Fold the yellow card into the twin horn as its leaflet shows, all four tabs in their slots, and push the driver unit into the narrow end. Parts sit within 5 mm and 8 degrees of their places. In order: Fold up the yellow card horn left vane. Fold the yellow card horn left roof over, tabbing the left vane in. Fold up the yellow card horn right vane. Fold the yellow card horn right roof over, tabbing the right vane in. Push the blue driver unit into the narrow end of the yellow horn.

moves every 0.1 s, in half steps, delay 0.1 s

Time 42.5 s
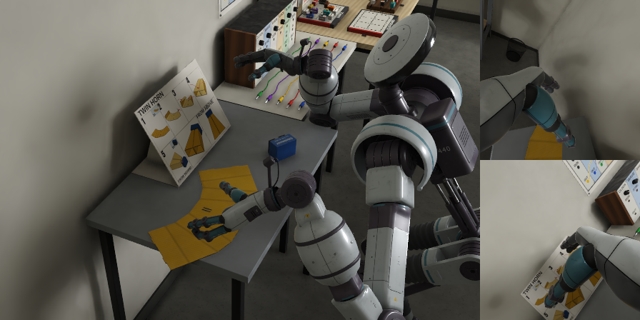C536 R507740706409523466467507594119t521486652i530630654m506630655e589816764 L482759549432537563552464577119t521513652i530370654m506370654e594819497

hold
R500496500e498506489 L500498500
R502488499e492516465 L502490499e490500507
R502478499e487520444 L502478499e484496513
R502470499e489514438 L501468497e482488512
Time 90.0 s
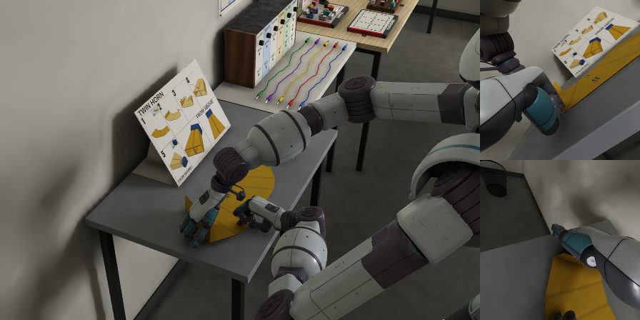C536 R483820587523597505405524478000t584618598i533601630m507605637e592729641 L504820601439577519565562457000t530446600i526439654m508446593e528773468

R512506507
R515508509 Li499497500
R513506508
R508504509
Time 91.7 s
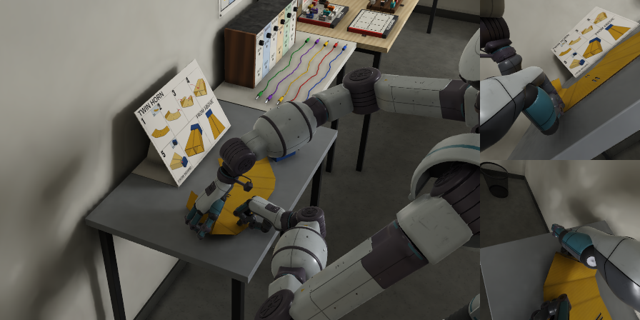C536 R487812590522597506405523477000t584618598i533601630m506609638e596726647 L505820601439577519565562457000t530446600i525438654m508446593e529773468

R528472532m500488498
R529480534m500489498 Li499496501
R530488531
R526496526500502496500m501493500
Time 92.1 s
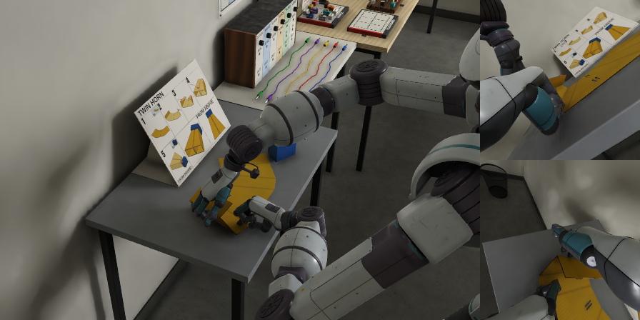C536 R492806596522597506405522478000t584618598i533601630m506602635e601722653 L505820601439577519565562457000t530446600i525438654m508446593e529773468

R521500522m501496501 Li499497500
R514504515m501499502e510492512
R508506509m500501503
R503506505m500503503
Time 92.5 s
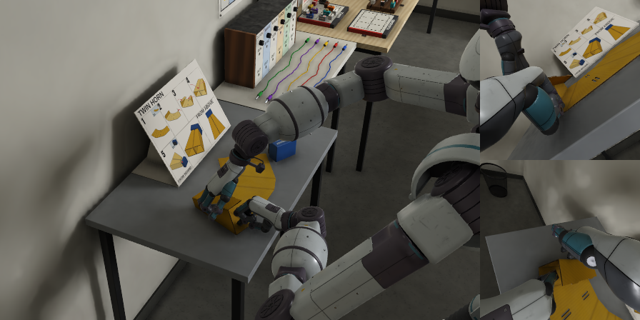C536 R496804599522597505405523478000t584618598i533601630m507598635e605721657 L505820601439577519565562457000t530446600i525438654m508446593e529773468

R502508503m500504503
Rm500505503
Rm500506503
Rm500506503
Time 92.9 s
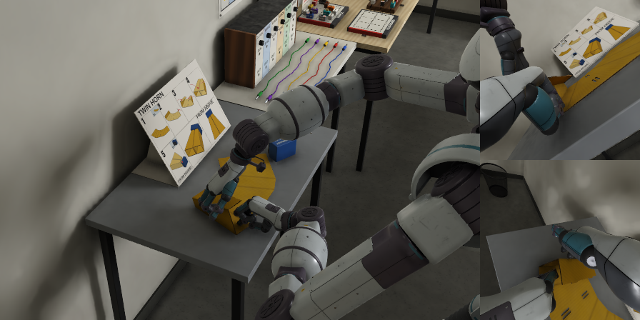C536 R496804599522597505405523478000t584618598i533601630m507600636e606720658 L505820601439577519565562457000t530446600i525438654m508446593e528773468

Rm500506503
Rm500505503
Rm500503502
hold
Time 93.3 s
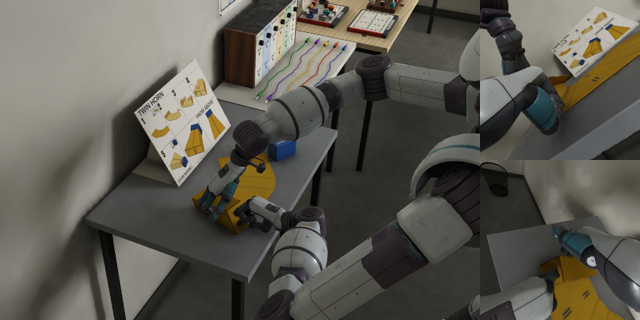C536 R497805599523597505405524478000t584618598i533601630m507607639e606720658 L505820601439577519565562457000t530446600i525438654m508446593e528773468

hold
R488504496m500499499
R477506491500502500500 Li499496501
R467512478m500498498
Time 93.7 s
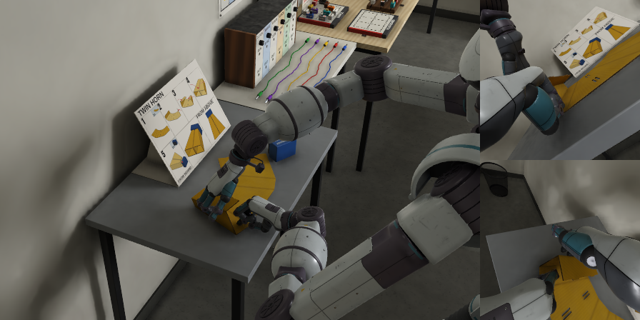C536 R495805599523597505405524478000t584618598i533601630m507608639e605720657 L505820601439577519565562457000t530446600i525438654m508446593e528773468

R462520470m499498498
R463528465m499498499 Li499498500
R466532470m500498499
R470532476e471512466
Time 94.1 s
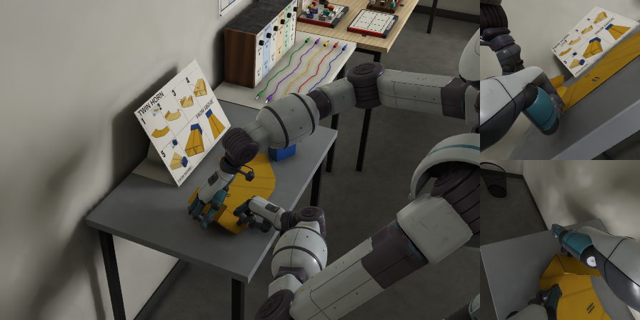C536 R489808594523597505405524479000t584618598i533601630m506606637e599723651 L505820601439577519565562457000t530445600i525437655m508446593e528773468

R475532483500498500500 L492512498
R483532506499486506500 L488498500
R494536528497474507500 L488482508
R500534548497466509500 L509470540e493500538
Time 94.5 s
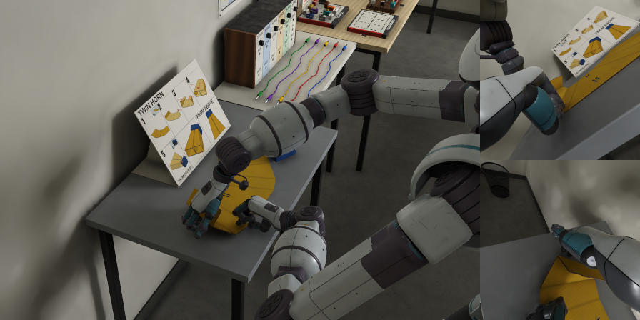C536 R484815592522597506406523473000t584618598i533601630m507605637e595726645 L503820601439577518565562457000t530446600i525438654m508446593e528773468

R502530547495464510500 L536466574i500498500e502510573
R503530541495464510500 L556478597500502500500i500500501e514522596
R501522531497466509500 L558490601i500501500e525524601
R499514517497478507500 L558502601500502500500i500501500e531524604
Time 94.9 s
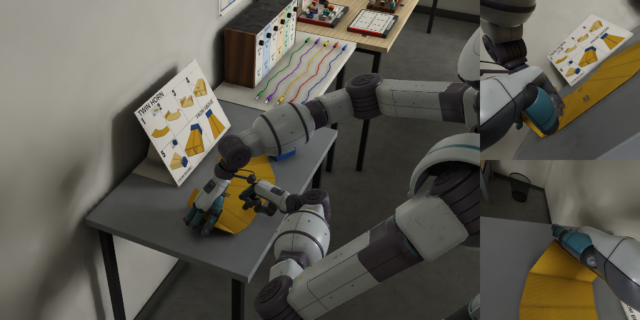C536 R484820600513599508415515450000t584618598i533601630m507605637e599731648 L511814616439577519565562456000t530445600i526439654m508446593e529774480

R499506506 L557508599i500501500e536522603
L555520596500502500500e540520598
L549532587500502500500e541518585
L531542556e532516553
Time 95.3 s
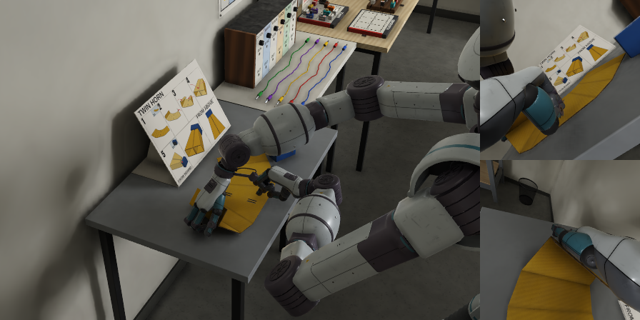C536 R484821602511599508418513444000t584618598i533601630m507605637e601733648 L522816636439577519565562455000t530445600i526439654m508446593e536779500

L513542520500502500500
L499530498
Li501503499
Li501505498
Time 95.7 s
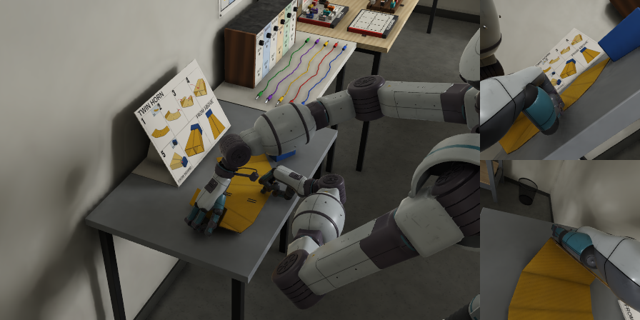C536 R484821601511599508418513444000t584618598i533601630m507605637e601733648 L526820641439577520564563455000t530445600i525435655m508446593e541781508

Li501506498
Li501505499
Li501507498
L493520497
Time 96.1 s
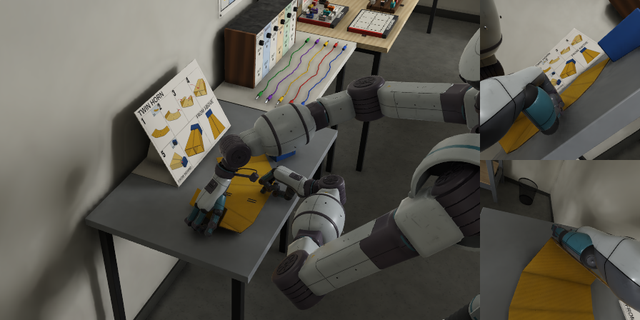C536 R484821601511599508418513444000t584618598i533601630m507605637e601733648 L526821641439576520564563455000t530445600i525435655m508446593e541781507

R502502506499498498500 L491518501i502510497
R511502514499496498500 L492514505i502510497
R520500520500494500500 L490514507i502511496
R526500521500494500500 L494514506i502510496
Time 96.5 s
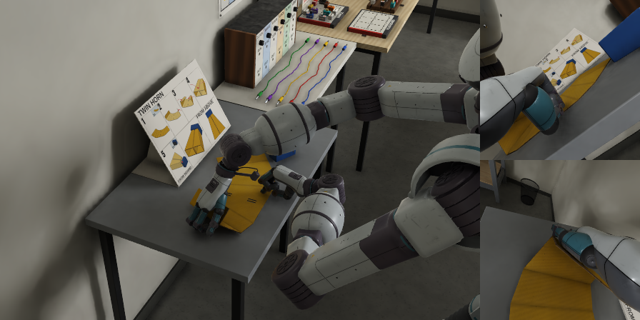C536 R485821603511599508419514443000t584618598i533601630m507605637e601733649 L525820641439577520564563455000t530445600i526438654m508446593e541781508

R524496523500494500500t500500501 Li501510497
R519492521t500499502
R515482524t501498503e516480521
R516470525t501497503e516474525
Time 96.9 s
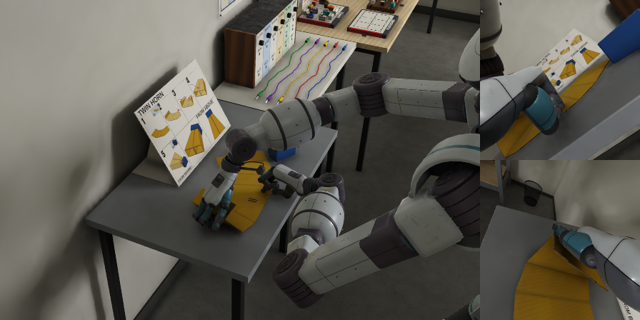C536 R490818606511599508421513441000t583619597i533601630m507605637e605732653 L525820642439577520564563455000t530445600i526440654m508446593e541781509

R520458527 Li502509497
R525454531
R529454538m500500501
R533460543t500500499
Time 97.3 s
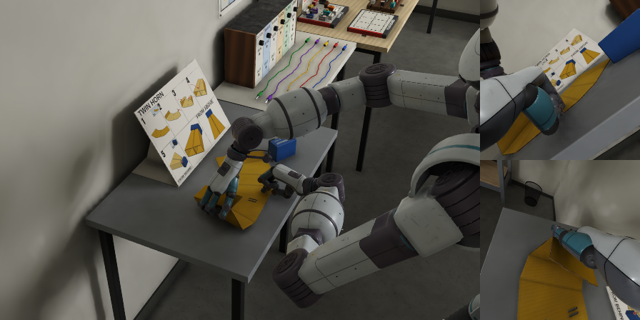C536 R494810611510599508421513440000t583617599i533601630m507606637e610727658 L525820642439577520564563455000t530446600i526440654m508446593e541781509

R534470545t500501499
R534480545e537482531
R532492541m500497499 L496518498i501509497
R526498533
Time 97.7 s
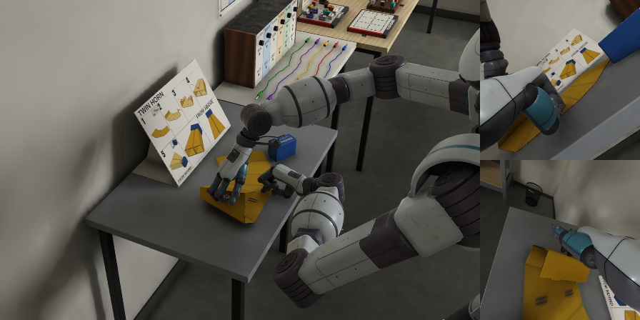C536 R501804619510599508421513440000t584618599i533601630m507607638e618723665 L525820642439577520564563455000t530446600i527440654m508446593e541781508

R517504522
Rm499497499 Li501508497
R500506504501500497500m499497499
hold
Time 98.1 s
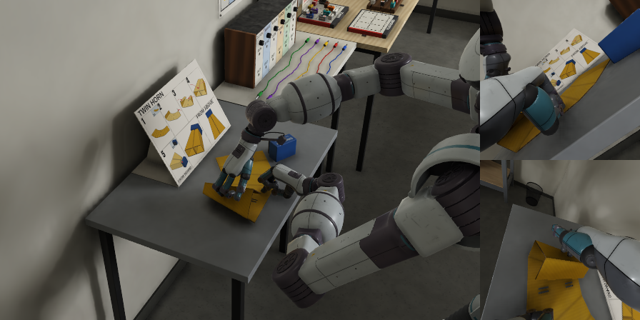C536 R504804623510599508421513440000t583618599i533601630m507606637e623723668 L525820642439577520564563455000t530446600i526441654m508446593e541781508

R499504503m500497500 Li501508497
hold
hold
Rm500498501
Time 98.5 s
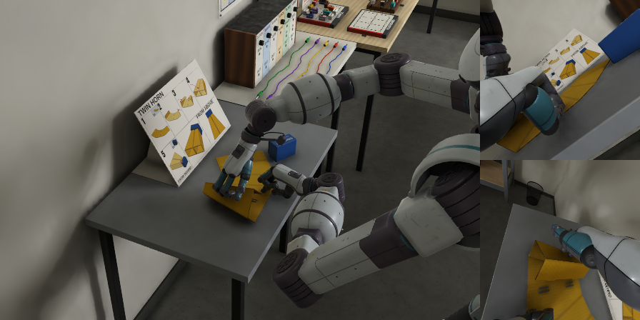C536 R505804623511599509421514440000t583618599i533601630m506605637e623723668 L525820642439577520564563455000t530446600i526441653m508446593e541781509

R502502506
R511500517
R520500527m501499500
R525502534
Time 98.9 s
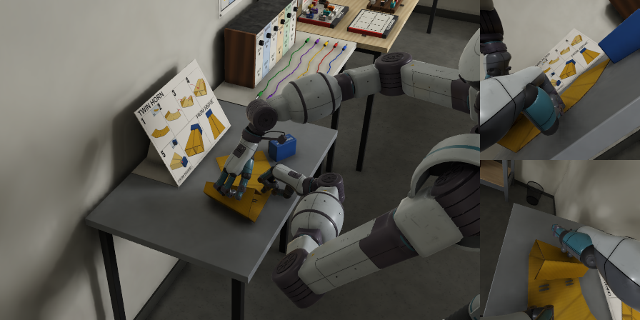C536 R505804624511599509421514440000t583618599i533601630m506605638e624722668 L525820642439577520564563455000t530446600i526441653m508446593e541781509

R525506534
R520508527
R513508520e515496509
R506506513e508494505
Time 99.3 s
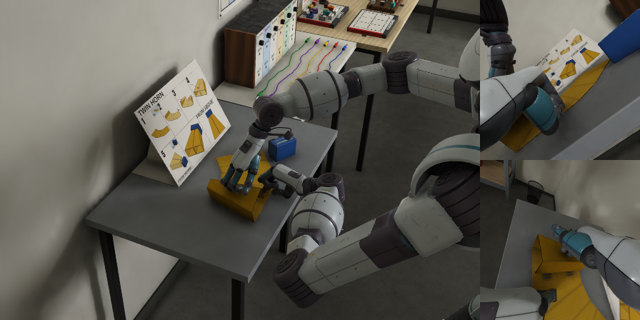C536 R511804630511599509421514440000t583618599i533601630m507604637e629723671 L525820642439577520564563455000t530446600i526441654m508446593e541781509

R503504508
Rm499500501
Li501507497
hold
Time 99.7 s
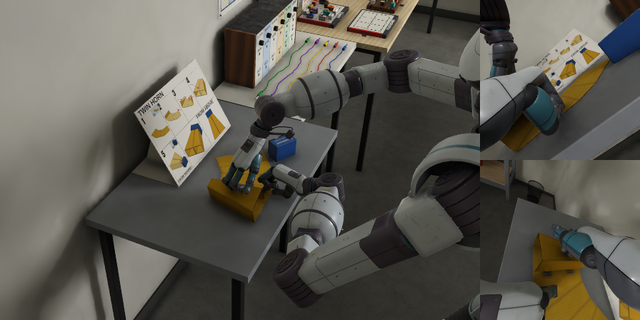C536 R512804631511599509421514440000t583618599i533601630m507604637e631722672 L525820642439577520564563455000t530446600i526441653m508446593e541781509

hold
R502506506 Li500506498
R504508509m500501500 Li500505498
R505510511
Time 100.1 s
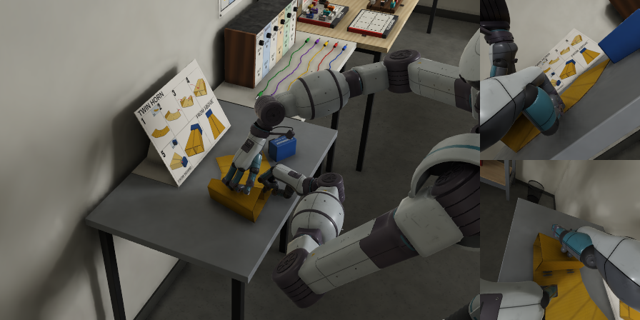C536 R512804631511599509421514440000t583618599i533601630m507604638e631722672 L525820642439577520564563455000t530446600i526441653m508446593e541781509

R504508509 Li501507497
Li500506498
Li500505498
hold
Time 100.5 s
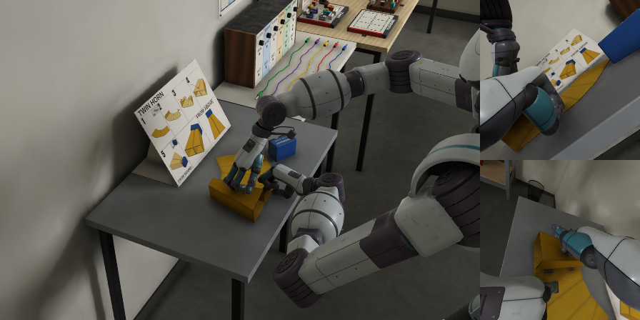C536 R513805633511599509421514440000t583618599i533601630m507605637e632723672 L525820642439577520564563455000t530446600i526441653m508446593e541781508

R499504503 Li501506497
Li500505498
hold
Li500504498
hold
Rm501500501 Li500505498
R498506504 Li500504498
R502508506
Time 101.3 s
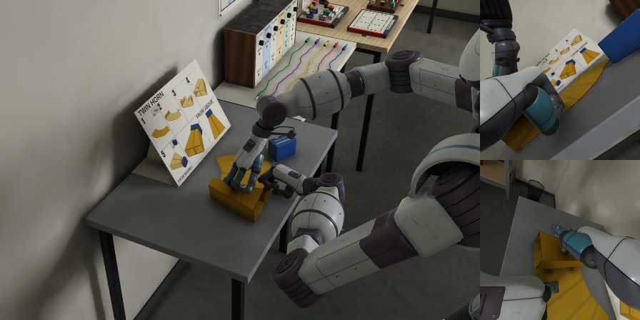C536 R513805633511599509421514440000t583618599i533601630m507605637e632723672 L525820642439577520564563455000t530446600i526440653m508446593e541781508

R503508508 Li500503498
R504508509 Li500503498
R503508508m499499500 Li500502499
R504506509
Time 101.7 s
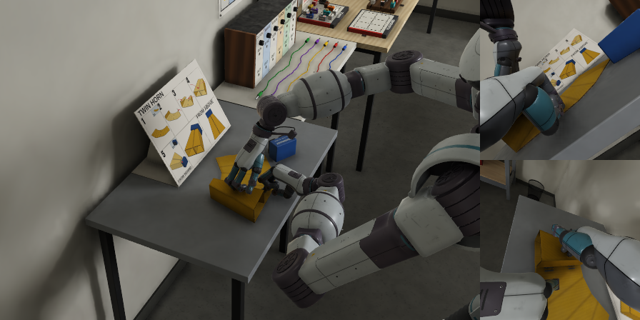C536 R514806634511599509421514440000t583618599i533601630m508606638e633723673 L525820642439577520564562455000t530446600i526440654m508446593e541781508

R503506508 Li499501499
Li499501499
R499508503 Li499500499
R499510503 Li499500499
Li499499499
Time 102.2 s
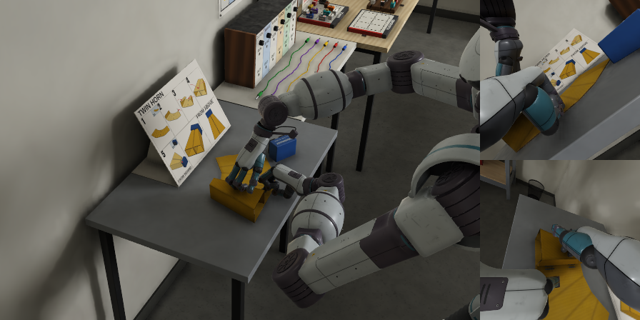C536 R514806635510599508421513440000t583618599i533601630m507605637e634723673 L525820642439577520564562455000t530446600i526440654m508446593e541781508

R499510503
Li499499500
Li499499500
Rm500501501 Li499498500
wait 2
R499504503 Li499498500
R498500501
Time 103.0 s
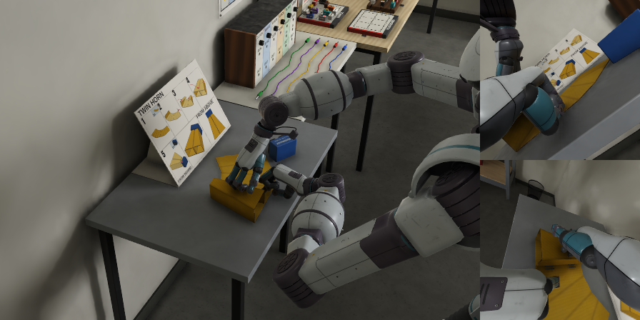C536 R515807635510599508421513440000t583618599i533601630m507605637e634724673 L525820642439577520564562455000t530446600i526439654m508446593e541781508

R497498499m501501502 Li499497500
R493498497
R493498497
hold
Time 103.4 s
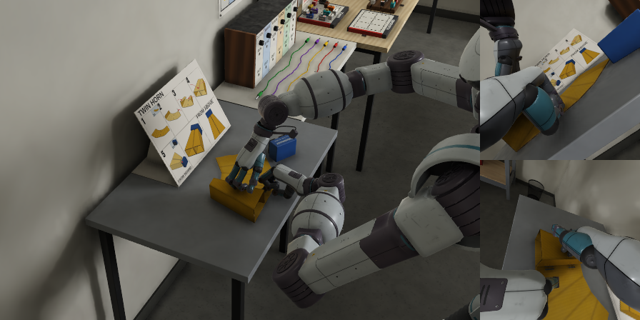C536 R514806634511599509421514440000t583618599i533601630m507605638e634723673 L525820642439577520564562455000t530446600i526439654m508446593e541781508

R497502499 Li498497500
Rm500500499 Li498496500
hold
Li498495501
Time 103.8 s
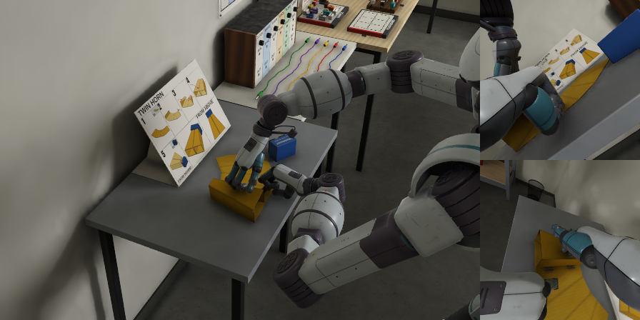C536 R514805634511599509421514440000t583618599i533601630m507606638e633723673 L525820642439577520564562455000t530446600i525438654m508446593e541781508

Li498495501
Rm499500500
hold
Rm499499500
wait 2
R498506504
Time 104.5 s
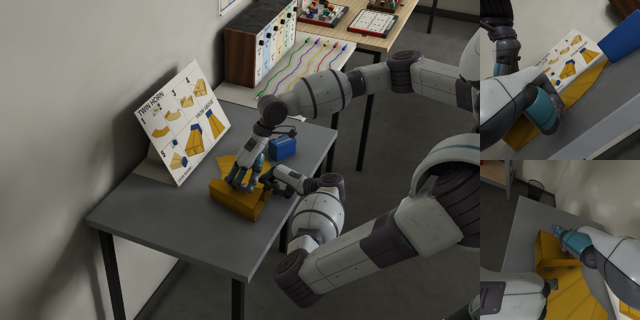C536 R514805634511599509421514440000t583618599i533601630m506605637e633723673 L525820642439577520564562455000t530446600i525438654m508446593e541781508

hold
Rm501500501
hold
hold
